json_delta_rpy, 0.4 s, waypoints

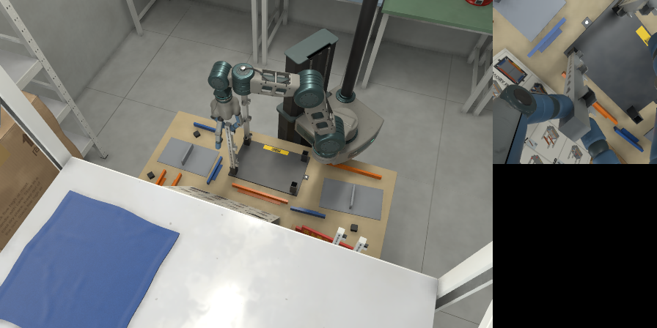R -140 -434 346, 1 0 -100, 86 51 1, 13, tips 0 -16 156, 98 0 156, 0 16 157, -97 0 156. Base. Camera 626 -888 1481, -44 30 -85, 62 78 -4

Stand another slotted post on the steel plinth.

{"arm": {"position": {"x": 0.4, "y": -0.2, "z": -1.2}, "rotation": {"roll": 0.1, "pitch": 0.0, "yaw": 0.0}, "grip": 0.09, "thumb": {"thumb_x": 0.0, "thumb_y": -2.2, "thumb_z": 0.1}, "index": {"index_x": 0.5, "index_y": 0.0, "index_z": 0.5}, "middle": {"middle_x": 0.0, "middle_y": 2.2, "middle_z": 0.1}, "ring": {"ring_x": -0.1, "ring_y": 0.0, "ring_z": -0.1}}, "base": {"forward": -0.7, "left": 0.0, "turn_left": 0.0}}
